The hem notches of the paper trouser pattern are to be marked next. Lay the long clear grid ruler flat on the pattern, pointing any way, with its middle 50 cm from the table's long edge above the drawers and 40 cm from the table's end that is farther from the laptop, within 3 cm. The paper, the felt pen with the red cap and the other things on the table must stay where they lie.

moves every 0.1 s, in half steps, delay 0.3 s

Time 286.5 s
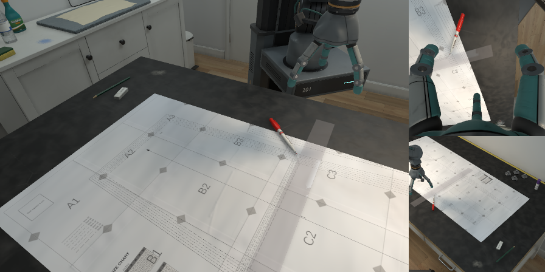C541 R569585395500600500598500522142t500418647i571541647m429541647e587485463

hold
R498504497501504502500
R494510489501512504500
R487522477501522507500
R481534469501532512500
R476542463503538513500
R475546461503540513500
R476550463501540514500
R478552462501540514500
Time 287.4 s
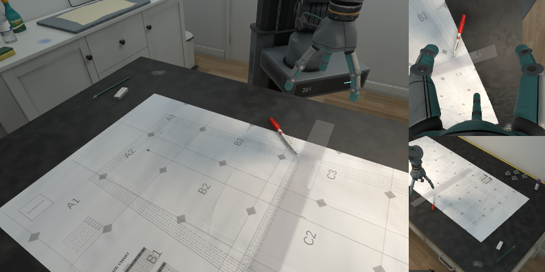C541 R567589392495600501599504509142t500418647i571541647m429541647e585487456

R480556465501542514500
R481556469502542516500
R483560472502542516500
R486560478501540514500
R489560483503538513500
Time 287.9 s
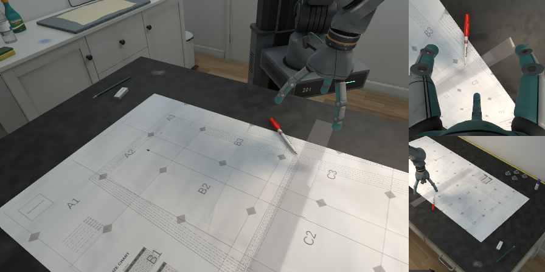C541 R562600384487599506597514480142t500418647i571541647m429541647e584494443

R493554488501532512500
R497546492502524509500
R499536496499516506500
R499524498500510503500
hold
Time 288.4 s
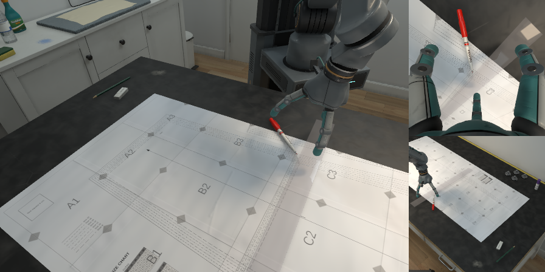C541 R559612380479597513586524455142t500418647i571541647m429541647e583501431

hold
hold
hold
hold
hold
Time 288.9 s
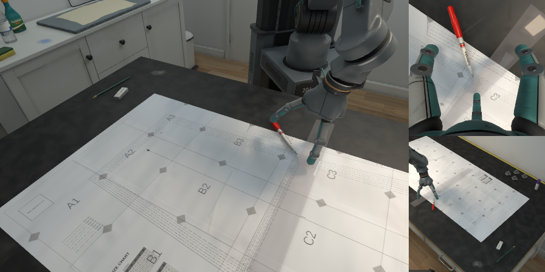C541 R559616380478597514583526450142t500418647i571541647m429541647e583503429

R500498503
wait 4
R500500500
R500504500
R500508500
R500512500
R500512500
R500514500
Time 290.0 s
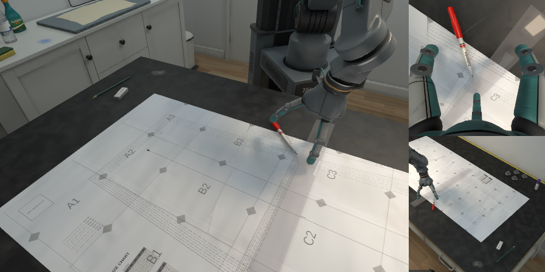C541 R559616380479597514583526450142t500418647i571541647m429541647e583503429

R501514502
R501514502
R500514503
R498514501
R498514501
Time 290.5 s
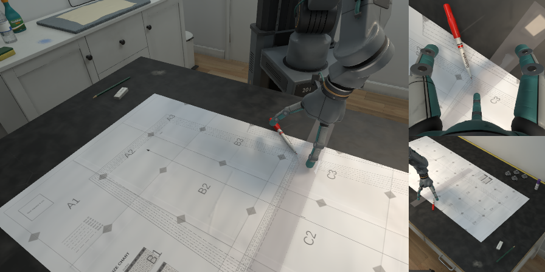C541 R559619380479597514583526450142t500418647i571541647m429541647e582504427

R500498500
hold
Rm502500501
Rm502500501
Rm502500501
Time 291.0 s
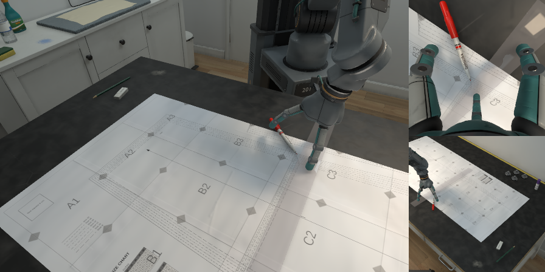C541 R559621380479597513583525450142t500418647i572541646m427541646e582505427

hold
Rm502500501
R500500503
R498502497m503499501
R495504487
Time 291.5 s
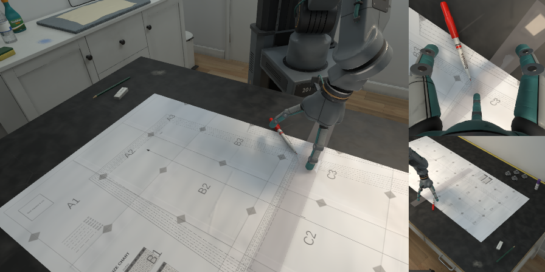C541 R559620380479597514583525450142t500418647i571541646m428541647e582505427

R491504472
R485504458m502500500
R482504441m501500500
R479504425
R477504412m500501500
R474504406
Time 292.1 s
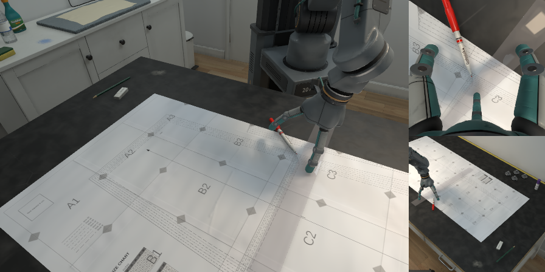C541 R558620375479597513583525450142t500418647i571541646m430540647e581508424

R472504403m500501500
R469504399m500501500
R464504402
R456504405m500501500
R443504415
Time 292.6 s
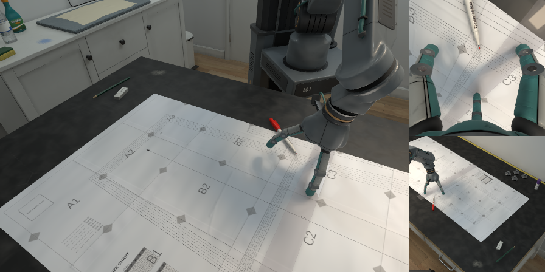C541 R552620357479597513583525450142t500418647i571541646m430541647e578520413

R430504427
R416504449501502502500
R406504474
R402504505
R403504532m501498501
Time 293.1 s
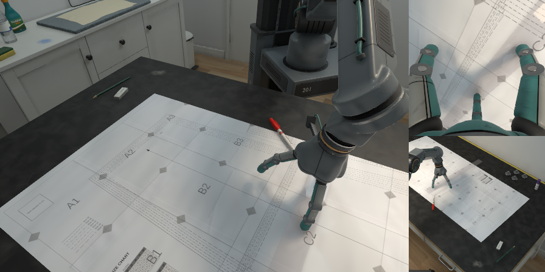C541 R542620338479597513583525450142t500418647i571541646m428542646e572539403

R411504555
R420504570m502497501
R429502581i498499501m503497501
R435502586i498498501m503496502
R439502591
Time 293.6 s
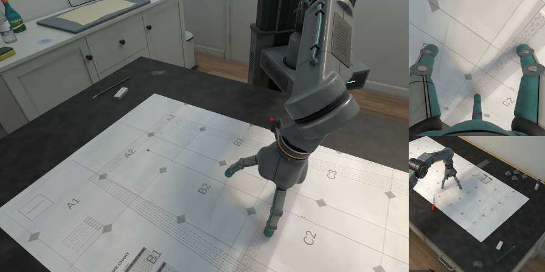C541 R523621341479597513583525450142t500418647i572542646m428543646e562539406

R443502593
R444502594m504497502
R446502596i497498502
R446502596
R444502594m504498502
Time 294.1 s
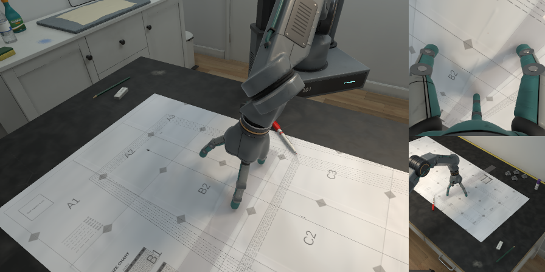C541 R510621359479597513583525450142t500418647i572541646m428541646e555527416

R443504593m505499501
R442504591i497498501
R439504588
R434504585i496498501
R429504581
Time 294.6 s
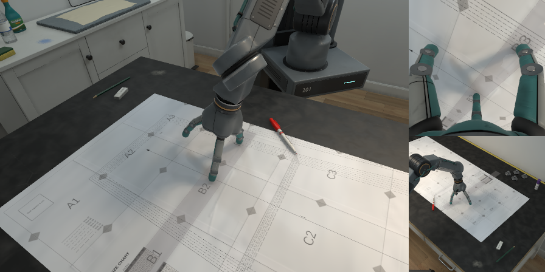C541 R499621377479597513583525450142t500418647i572541647m429541646e549519426

R424504578m504498502
R420504573
R417504570
R418504567
R418504564
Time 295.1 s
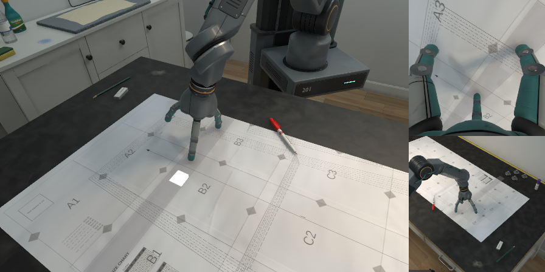C541 R485621394479597513583525450142t500418647i571541646m429542646e542516435

R424504559502502503500m503497502
R432504553
R445504543m503497502
R459504535i498498501
R473504524
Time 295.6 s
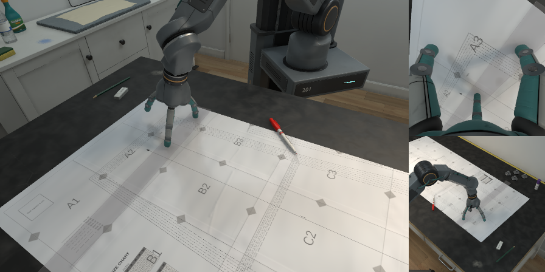C541 R469620407479597513583525449142t500418647i570541647m429542646e533519441

hold
R492504506i499499501
hold
hold
hold
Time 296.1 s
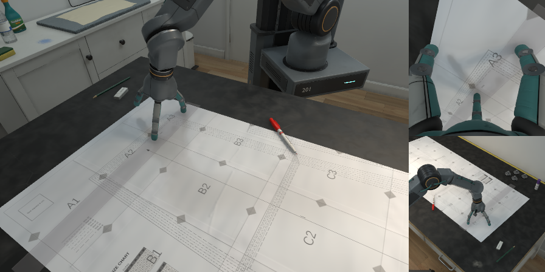C541 R462620412479597513582525449142t500418647i570540647m429541647e530520444

R501486502m503497502
R502466503
R509432505i500500501m502498501
R521402511i501501500m499501499
R537386522i501501499m498502498
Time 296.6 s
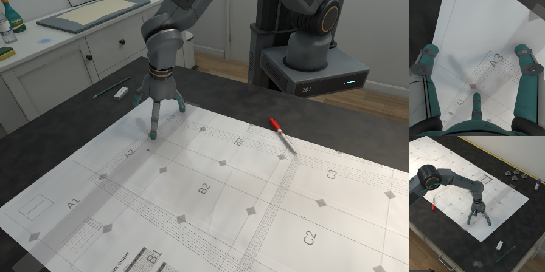C541 R462619413479597514582525449142t500418647i570540647m431539648e531519444

R552380531m497502498
R560390534
R561402536
R553426532
R541446524
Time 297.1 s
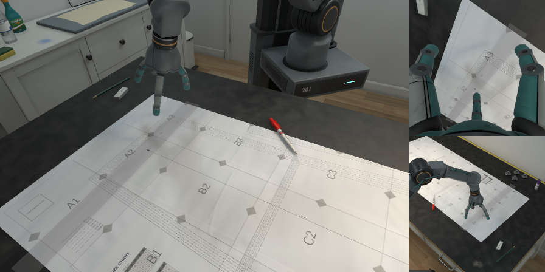C541 R469597417478596514582526449142t500418647i571541647m429540647e541506451

R524470514
R512484506
R504494502
hold
hold
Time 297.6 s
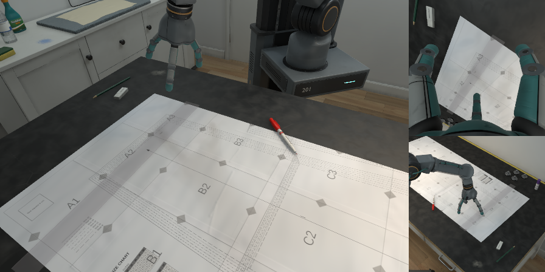C541 R477587421478597514582526449142t500418647i571541647m429541646e549498457

hold
hold
hold
R502500499
hold
hold
hold
R503498500
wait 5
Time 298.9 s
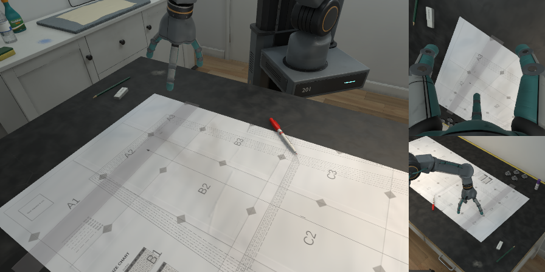C541 R477587421478597514582526449142t500418647i571541647m429541646e550498457

hold
hold
hold
hold
hold
